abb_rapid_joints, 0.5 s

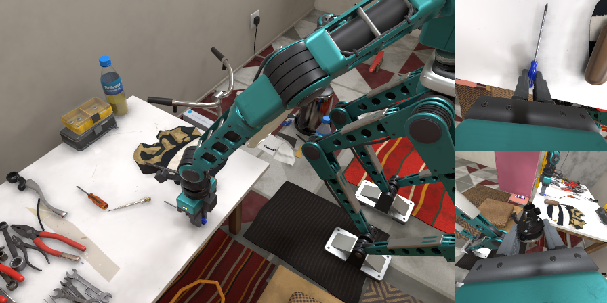R joints 12 13 -34 78 -91 67 -114, 357 45 165, -13 93 -35, 89 26 37, 48. L joints 52 51 -119 41 -52 33 -19, 370 537 13, 3 0 -100, 9 -100 0, 14. Torso joints 20. Camera 15 894 771, 41 -56 -72, -81 -58 -1
T_ROB_R: MoveAbsJ [12.1,13.2,-34.0,78.3,-91.3,66.8,-113.6], vmax, fine, tool0;
T_ROB_R: g_MoveTo 48.2;
T_ROB_L: MoveAbsJ [51.7,51.1,-118.5,40.8,-51.6,33.4,-19.2], vmax, fine, tool0;
T_ROB_L: g_MoveTo 14.4;
Set_torso [20.2];

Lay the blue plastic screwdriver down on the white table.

T_ROB_R: MoveAbsJ [12.2,13.1,-34.0,78.3,-91.2,66.8,-113.6], vmax, fine, tool0;
T_ROB_R: g_MoveTo 38.5;
T_ROB_L: MoveAbsJ [51.4,50.9,-118.3,40.4,-51.4,33.4,-19.4], vmax, fine, tool0;
T_ROB_L: g_MoveTo 30.4;
